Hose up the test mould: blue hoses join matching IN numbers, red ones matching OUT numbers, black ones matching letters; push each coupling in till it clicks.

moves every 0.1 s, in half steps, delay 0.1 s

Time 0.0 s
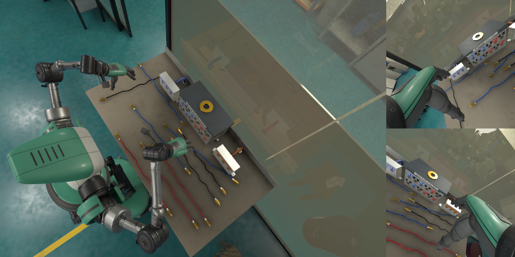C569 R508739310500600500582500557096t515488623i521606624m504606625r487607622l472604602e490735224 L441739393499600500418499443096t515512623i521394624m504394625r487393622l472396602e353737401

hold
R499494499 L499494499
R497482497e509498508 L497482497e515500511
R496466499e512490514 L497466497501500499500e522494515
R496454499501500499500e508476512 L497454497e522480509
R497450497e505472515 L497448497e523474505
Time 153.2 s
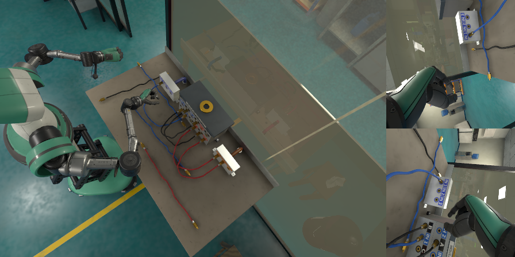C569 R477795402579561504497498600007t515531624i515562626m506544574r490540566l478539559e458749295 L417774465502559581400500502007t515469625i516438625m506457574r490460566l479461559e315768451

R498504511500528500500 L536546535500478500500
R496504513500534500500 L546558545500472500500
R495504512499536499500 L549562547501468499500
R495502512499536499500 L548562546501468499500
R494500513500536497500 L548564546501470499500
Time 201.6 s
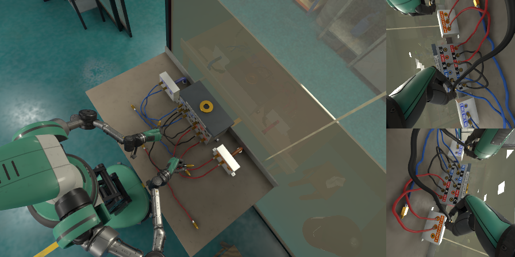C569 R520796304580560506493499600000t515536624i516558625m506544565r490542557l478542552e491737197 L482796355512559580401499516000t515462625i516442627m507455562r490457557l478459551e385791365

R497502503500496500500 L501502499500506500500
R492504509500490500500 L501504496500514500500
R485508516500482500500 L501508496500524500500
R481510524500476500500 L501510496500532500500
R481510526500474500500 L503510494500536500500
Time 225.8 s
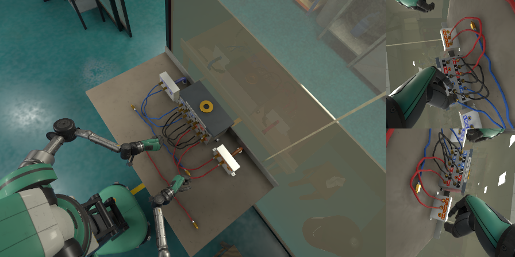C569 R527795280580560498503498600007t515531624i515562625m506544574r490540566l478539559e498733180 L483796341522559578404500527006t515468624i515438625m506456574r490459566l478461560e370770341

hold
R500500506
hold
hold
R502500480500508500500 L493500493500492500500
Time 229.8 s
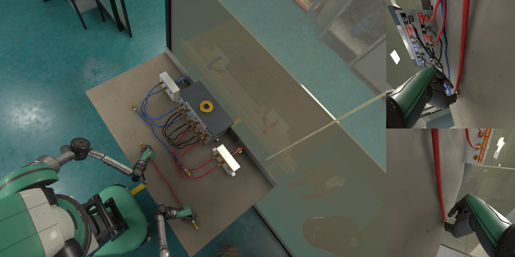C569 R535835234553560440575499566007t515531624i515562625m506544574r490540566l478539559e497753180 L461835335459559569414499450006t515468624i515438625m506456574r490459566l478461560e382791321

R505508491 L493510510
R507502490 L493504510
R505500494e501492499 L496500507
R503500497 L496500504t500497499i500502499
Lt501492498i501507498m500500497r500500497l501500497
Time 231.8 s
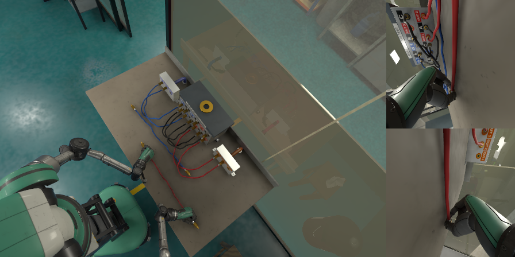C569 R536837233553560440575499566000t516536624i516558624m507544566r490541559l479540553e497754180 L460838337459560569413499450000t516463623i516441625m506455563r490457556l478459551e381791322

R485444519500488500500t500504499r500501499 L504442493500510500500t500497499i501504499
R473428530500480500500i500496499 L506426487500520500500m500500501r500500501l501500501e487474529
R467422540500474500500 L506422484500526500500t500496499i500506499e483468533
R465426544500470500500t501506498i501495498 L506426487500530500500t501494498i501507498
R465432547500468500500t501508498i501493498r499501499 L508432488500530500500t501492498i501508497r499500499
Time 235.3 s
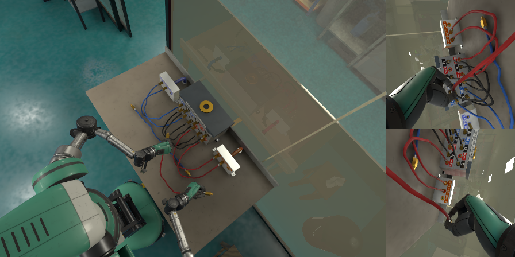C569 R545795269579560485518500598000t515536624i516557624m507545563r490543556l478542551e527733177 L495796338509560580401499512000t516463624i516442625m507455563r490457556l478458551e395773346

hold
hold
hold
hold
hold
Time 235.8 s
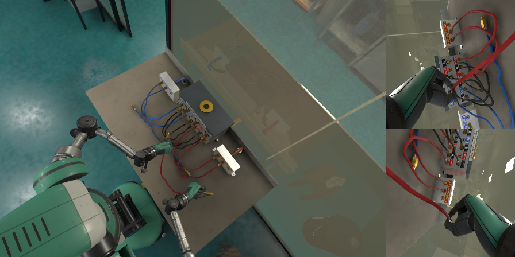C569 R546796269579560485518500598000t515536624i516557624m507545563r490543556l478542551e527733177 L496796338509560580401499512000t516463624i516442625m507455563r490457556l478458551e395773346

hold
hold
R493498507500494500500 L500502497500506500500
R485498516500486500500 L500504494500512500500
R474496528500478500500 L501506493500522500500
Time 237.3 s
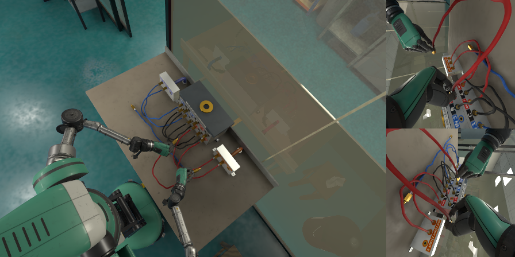C569 R530794296571560536455500589000t515536624i516557624m507545563r490543556l478542551e527730183 L503800333555559559428499569000t516463624i516442625m507455563r490457556l478458551e380762350

R522498571501474501500 L557510536500528500500
R543498566501484501500e497482554 L570516548500516500500e561480510
R561498555e495482550 L575520554
R566496549500498500500e494488548 L575524554500502500500
R562498545 L572524552
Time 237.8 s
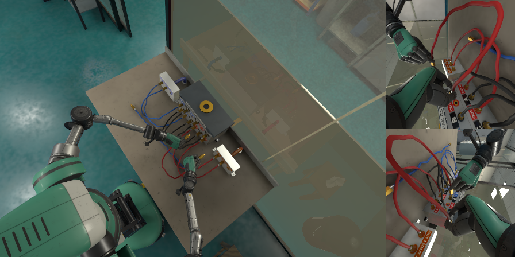C569 R540793314564560547441499581000t515536624i516557624m507545563r490543556l478542551e527726196 L521804344564559549440499580000t516463624i516442625m507455563r490457556l478458551e393757352

R551500539 L560522544
R540496531 L545514533
R522498515 L524510519
R509498505 L509502505
L501500499
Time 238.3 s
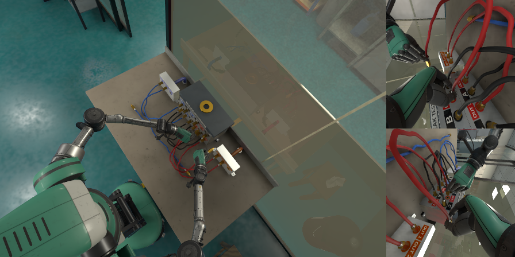C569 R551794322564560547441499581000t515536624i516557624m507545563r490543556l478542551e525725206 L533809354564559548440499580000t516463624i516442625m507455563r490457556l478458551e408757350

L500500500
hold
hold
hold
hold
hold
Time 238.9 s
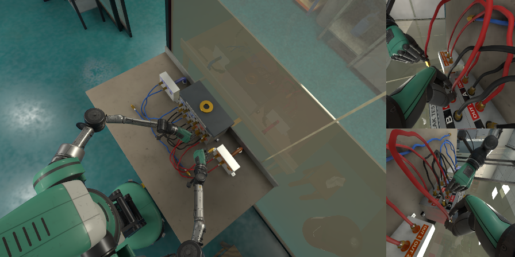C569 R551794322564560547441499581000t515536624i516557624m507545563r490543556l478542551e525725206 L534809354564559548440499580000t516463624i516442625m507455563r490457556l478458551e408757350

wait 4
R500500497 L506498500
L511498499
L510498501
R500498500 L507498504
L505498507
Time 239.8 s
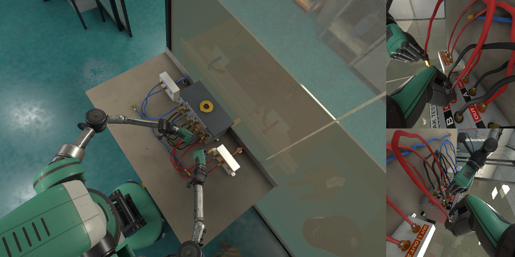C569 R551794321564560547441499581000t515536624i516557624m507545563r490543556l478542551e525725206 L535808354564559548440499580000t516463624i516442625m507455563r490457556l478458551e410757349

L502500507
L500502506
L503500506
L506498505
L510498507
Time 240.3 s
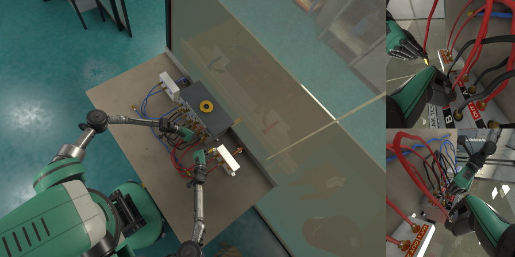C569 R551794322564560547441499581000t515536624i516557624m507545563r490543556l478542551e525725206 L536809356564559548440499580000t516463624i516442625m507455563r490457556l478458551e411758349

L510498509500500500500
L512496514
L515496522
L518498527
L521496533
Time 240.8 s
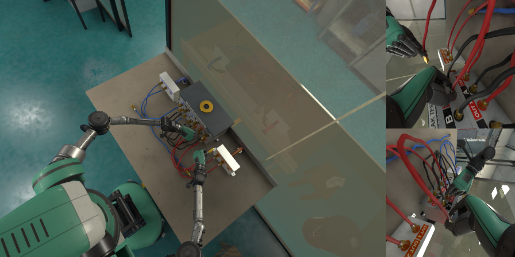C569 R550793321564560548441499581000t515536624i516557624m507545563r490543556l478542551e525725206 L538809357564560547441499581000t517463624i517442625m507455563r490457556l478458551e413760347

L524494538
L522498536
hold
L510500522
L502500510e492486506
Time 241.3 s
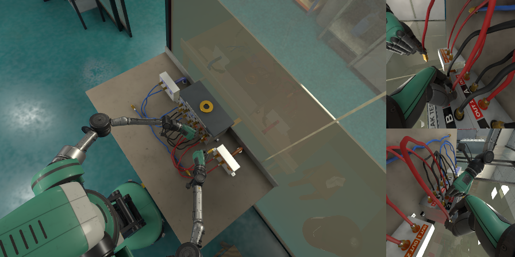C569 R550793321564560548441499581000t515536624i516557624m507545563r490543556l478542551e525725206 L539808358564561546442499581000t517463624i517442625m507455563r490457556l478458551e415761346

L496502499e488482508
L491502489e485486508
L490502488e489492506
Lt501486495i502514495
hold
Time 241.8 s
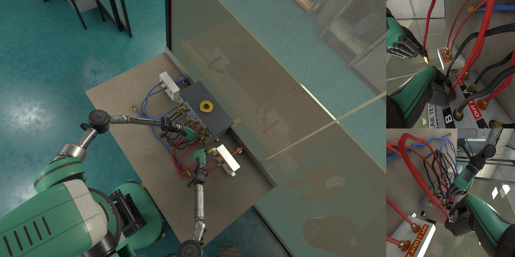C569 R551794322564560547441499581000t515536624i516557624m507545563r490543556l478542551e526725206 L538809357564559548440499580000t514463624i516442625m507455563r490457556l478458551e413758348

hold
hold
L493498493t502490497i502510497m500500502r500501502l500501501
L491490492t501499499i500502499m500501507r500501504l501501503
L487478485t501505500i499497500r500503507l501502507
R501498487 L477456469t501505500i499496500m500501509r500502508l500501504
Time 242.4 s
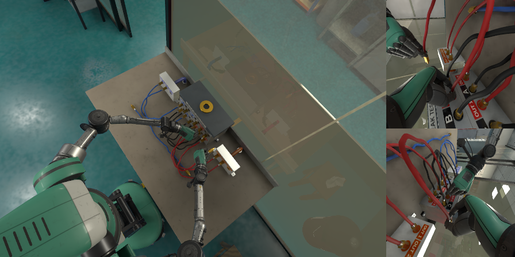C569 R551794322564560547441499581000t515536624i516557624m507545563r490543556l478542551e525725206 L538809357564560548440499580000t514464624i516442626m507456565r490458558l478459552e412758348

R507498474 L474446452r500501505
R519498447 L498460434m500501503r500500502l500500502
R527500422500502500500 L529482421499502499500m499499501r500500501
R534502409 L547496416r500500501
R535506408 L550500418l501500501
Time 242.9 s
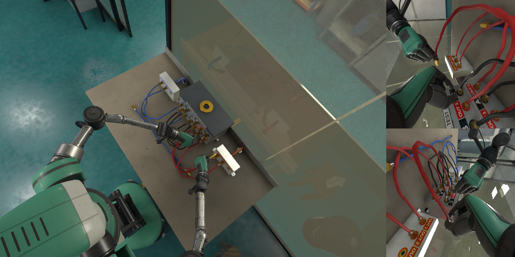C569 R554793311565560547442499581000t515536624i516557624m507545563r490543556l478542551e527725196 L536799342565559548441500581006t515468624i515438626m506457574r490460565l478461558e411753350

R538516413500502500500 L547504424l501500501
R539530427 L543508431
R541556461t501510497i501491497 L530516455
R542576495t500506499i500495499 L519522479501502499500
R538586518t500504499i500496499m500500501 L510528498
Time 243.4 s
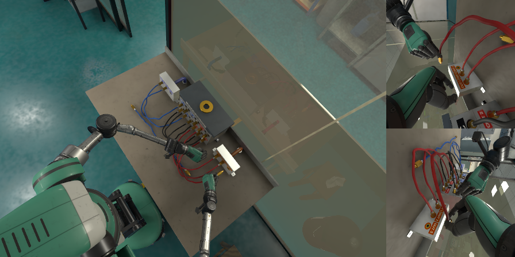C569 R564800291565560547443498582000t515536624i516557624m507545563r490543556l478542551e527731179 L548801323565559548441500581007t515469624i515438626m506456574r490460566l479461559e423760343

R531584525t501506499i501495499r500499501 L504526501
R525568523t500508498i501492498 L500520503
R519550515t501509497i502491497r500500499 L500514500
R510528509t501511496i502489496r500501499 L500508500
R504510504t501510497i502490497m500500499
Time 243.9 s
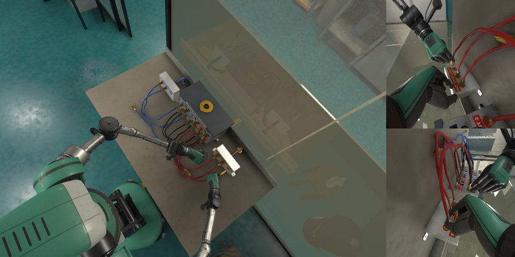C569 R573820296565560546443499582000t515536624i516557625m507545563r490542557l478542551e528748188 L550807323566559547442500581007t515469624i515438626m506456574r490460566l479461559e425762341

R500500503t500506498i500494498
R499500501m500500501r500500501
Rl501499501 L500500500
Rm500500502r500499501
hold
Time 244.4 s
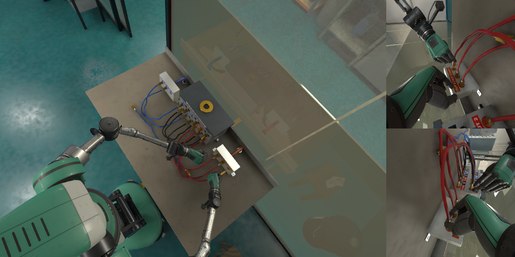C569 R574822296565560547443499582001t515535624i516557625m507545564r490543557l478541552e527750189 L550808323566559547442500581007t515469624i515438626m506456574r490460566l479461559e425763341

hold
R505498510501498499500
R508496518503498497500
R508498518
R508498510
R507498504
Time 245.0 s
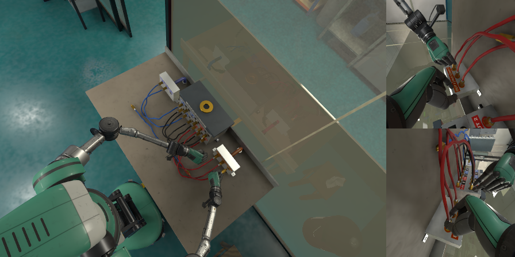C569 R575822299566558548442498582001t515535624i516557625m507545565r490542557l479541552e527751192 L550808323566559547442500581007t515469624i515438626m506456574r490460566l479461559e425763341

R508498500
R507500498
R506500500
R506500503
R507500507
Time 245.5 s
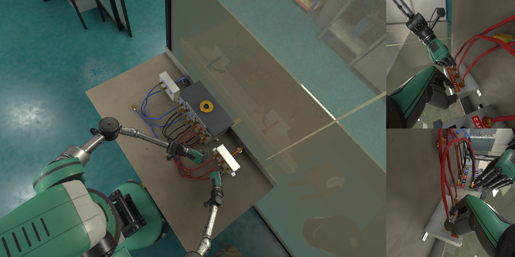C569 R577822300566558548442498582001t516535624i516557625m507545565r490542557l479541552e527751194 L550808323566559547442500581007t515469624i515438626m506456574r490460566l479461559e425763341

R512498508t500508498
R515498508t500509498i501492498
R514496505t500510497i502491497m500500499r500501499l500501499
R510498504t500511496i502489496
Rt500513496i502487496
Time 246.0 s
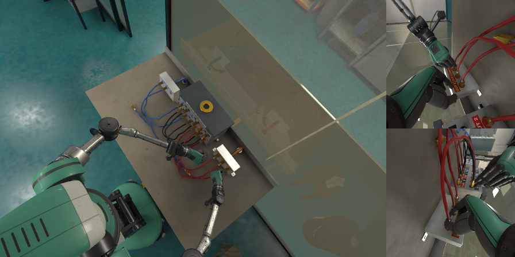C569 R578822301565559548442498581000t516536624i516557625m507545565r490542557l479541552e527751196 L549807323566559547442500581007t515469624i515438626m506456574r490460566l479461559e425763341

Rt500514495i502486495m500500499
R511498502
R523498505r500500499
R533498506
R540496507
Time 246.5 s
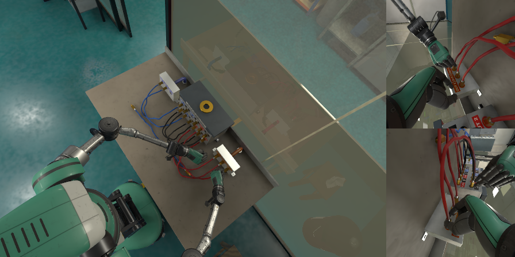C569 R579822301565559548441498581000t517536624i517557625m507545563r490543556l478542551e527751197 L549807323566559547442500581007t515469624i515438626m506456574r490460566l479461559e425763341

R544496508
R541498505
hold
R527500503
R510500501
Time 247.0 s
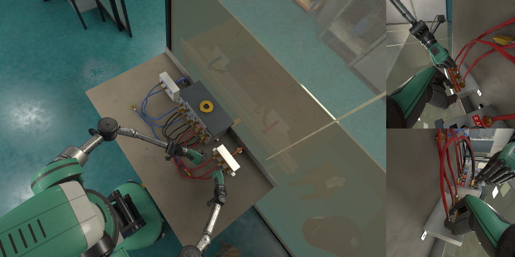C569 R580822301564559549440498580000t517537624i518557625m507545563r490543556l478542551e527751199 L548807323566558547442500581007t515469624i515438626m506456574r490460566l479461559e425763341

R496500499
R486500498
R486500498
hold
hold
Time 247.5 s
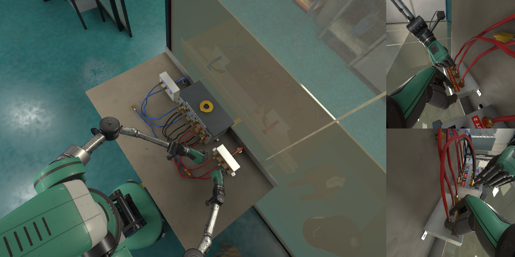C569 R579822301566558548442498582000t516536624i517557625m507545563r490543556l478542551e527751196 L550808324565559547442500581007t515469624i515438626m506456574r490460566l479461559e425763341

hold
R491500495
R491498495t501510497i501491497m500500502r500499502l500499501 L497496497
R488488492t500502499i500499499m500500504r500499503l501498503 L497488497
R484472491t500496500i499504500m499499509r500498508l501498507 L497478500
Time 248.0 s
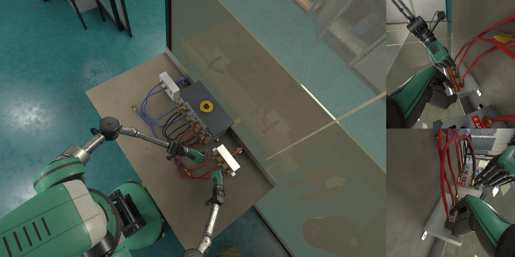C569 R579822301566558548442498582000t515536624i516557625m507545564r490542557l478541552e527751196 L550808323566559547442500581007t515469624i515438626m506456574r490460566l479461559e425763341

R475440486t500496500i499505500r500499505l500499504 L497468500
R469416477500502500500t500495501 L496464499500498500500
R472416469500510500500m500500502r500500502l500500502 L490470499500488500500
R476430462500518500500t500499500m500500502r500499503 L483478501500478500500
R485452460499526501500r500500502 L476486503500470500500e490524496
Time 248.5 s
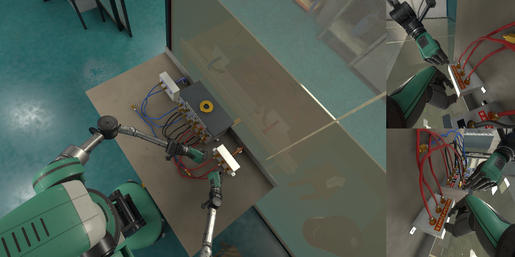C569 R572804295568558545446498584007t515531625i515562625m506544573r490541564l478540558e528738186 L548800323563559551437500578007t515469624i515438626m506456574r490460566l479461559e424761342

R492468461499530501500r500500502l500500501 L475488504500464500500
R495478463500530500500 L473490503500462500500
R498484463500530500500 L473492503500462500500
R501488466500532500500 L473492503501462499500
R501490469501532501500 L473494503501462499500
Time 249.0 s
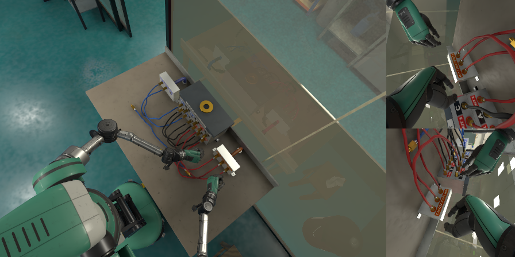C569 R571797284577559524471498596007t515531624i515563626m506544574r490540566l478539559e526732175 L540797326542559568415500553007t515469624i515438626m506456574r490460566l479461559e422768340

R500492467500530500500 L473496503500464500500
R501492469500530500500 L473494506500466500500
R503494476500524500500 L479496502500472500500
R502498483500516500500 L485496502501480501500
R500498492500508500500 L493498502501488501500
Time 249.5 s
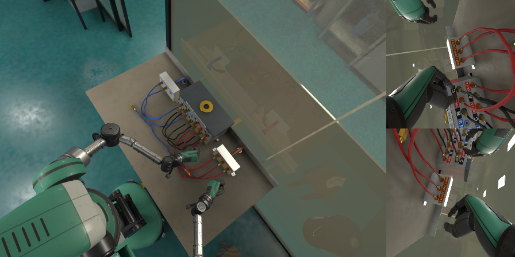C569 R571795275581559504496498600007t515531624i515563626m506544574r490540566l478539559e526734172 L533796327521559578403501525007t515469624i515438626m506456574r490460566l479461559e425772336

hold
L500500500500500500500
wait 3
L501500499
hold
hold
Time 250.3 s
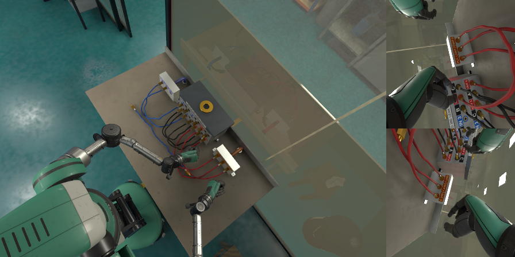C569 R571795275581559502499498600007t515531624i515563626m506544574r490540566l478539559e526734172 L532796327518559579402500522007t515469624i515438626m506456574r490460566l479461559e426772335

L500500500
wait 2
B500501500
B499506500
B496512500
B494519500
B493525500
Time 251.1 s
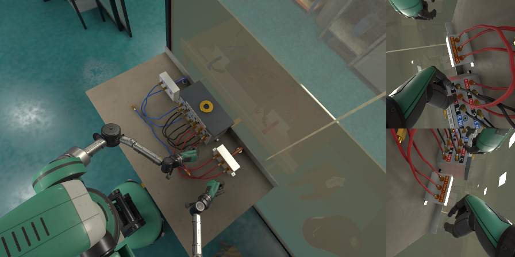C569 R570796276580559502499498600007t515531624i515563626m506544574r490540566l478539559e524734173 L531796328518559579402500522007t515469624i515438626m506456574r490460566l479461559e424772337

B492531500
B490535500
B488540500
B487544500
B486548500
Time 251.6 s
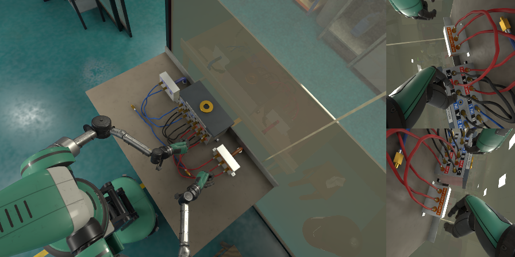C569 R556795287581559502499498600007t515531624i515563626m506544574r490540566l478539559e509734185 L517796340518559579402500522007t515469624i515438626m506456574r490460566l479461559e410772348

B485551500
B485553500
B484554500
B484555500
B484555500
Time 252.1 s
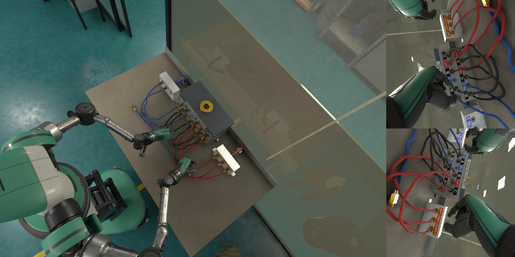C569 R532795305581559502499498600007t515531624i515563626m506544574r490540566l478539559e487734202 L493796358518559579402500522007t515469624i515438626m506456574r490460566l479461559e387772366

B485554500
B485553501
B485550501
B486547500
B488543500
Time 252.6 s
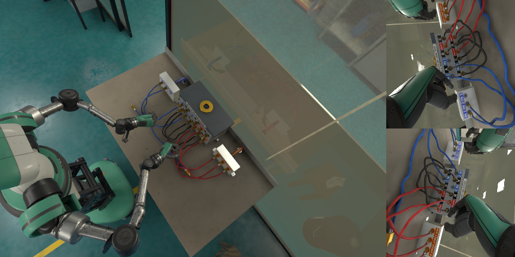C569 R508795325581559502499498600007t515531624i515563626m506544574r490540566l478539559e463734221 L469796377518559579402500522007t515469624i515438626m506456574r490460566l479461559e363772385

B489539500
B490534500
B492529500
B494523500
B495516500
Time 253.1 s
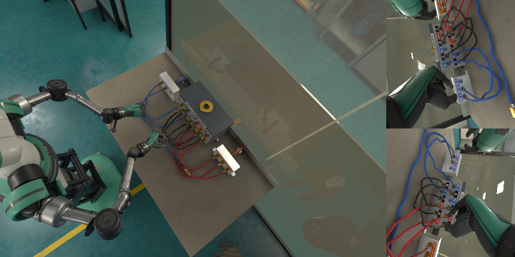C569 R492795338581559502499498600007t515531624i515563626m506544574r490540566l478539559e446734234 L453796390518559579402501522007t515469624i515438626m506456574r490460566l479461559e347772398

B497510500
hold
hold
hold
hold
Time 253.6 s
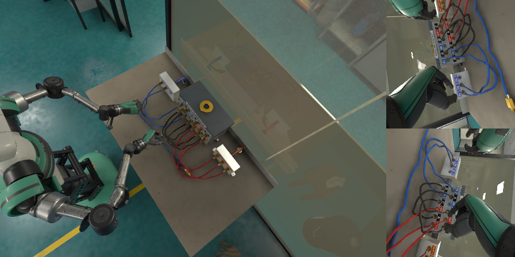C569 R488795341581559502499498600007t515531624i515563626m506544574r490540566l478539559e442734238 L449796393518559579402501522007t515469624i515438626m506456574r490460566l479461559e343772401

R499498501
hold
hold
hold
hold
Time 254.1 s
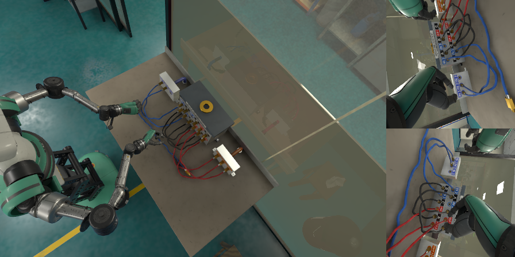C569 R488795341581559502499498600007t515531624i515563626m506544574r490540566l478539559e442734238 L449796393518559579402500522007t515469624i515438626m506456574r490460566l479461559e343772401

R504500493500508500500 L497502503500492500500
R508500485500516500500 L495506506500482500500
R512502481500522500500 L493508510500472500500
R514504475500528500500 L492510512500466500500
R517504472500532500500 L491512513500464500500
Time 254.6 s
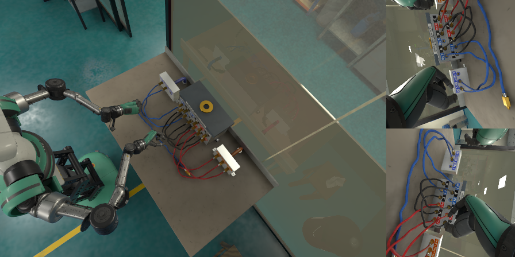C569 R490795338580559494509498600007t515531624i515563626m506544574r490540566l478539559e443734238 L448797394508559580400500510007t515469624i515438626m506456574r490460566l479461559e346773398

R520502472500532500500 L491512513500464500500
R519500474500532500500 L491512513500462500500
R517502472500532500500e504496520 L491514513500462500500
R517500472500532500500 L489516515500464500500
R517496472500532500500 L489520515500464500500
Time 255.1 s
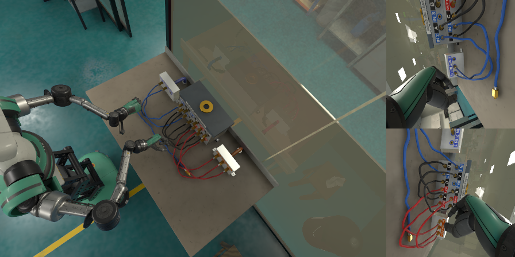C569 R495797329575560471538498593007t515531624i515563626m506544574r490540566l478539559e444735242 L444801398480560578403500475007t515469624i515438626m506456574r490460566l479461559e354775390

R516492474500530500500 L492528515500464500500
R517490475500530500500 L494540513500464500500
R515484478500526500500 L493564510501468501500
R510486483499522501500 L493584507501476501500
R508504488500514500500 L495580506501486499500e514506467
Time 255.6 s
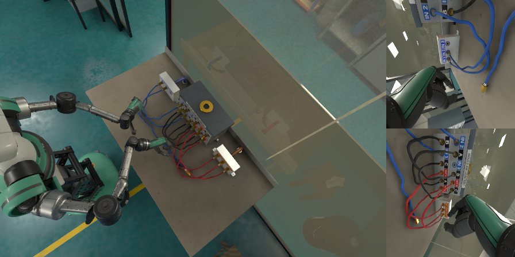C569 R499794321564560451562498579007t515531624i515563626m506544574r490540566l478539559e444735246 L441812402455559567417499444007t515469624i515438626m506456574r490460566l479461559e361776380

R507520493500506500500 L495562506500494497500e511496485
R504520496500502500500 L497534506e506492497
R501512499 L499516501e503494503
Le503494506
R500502500 L499500501500500500500
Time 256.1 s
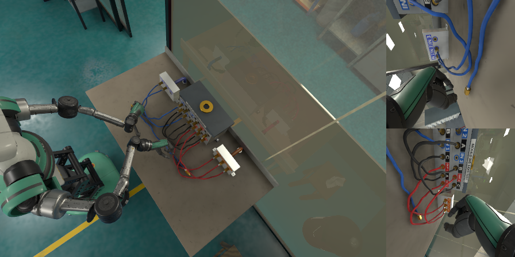C569 R500797319560560447567499574007t515531624i515563626m506544574r490540566l478539559e445736248 L440826403451559564421500439007t515469624i515438626m506456574r490460566l479461559e364776375

hold
hold
R499498499
hold
hold
hold
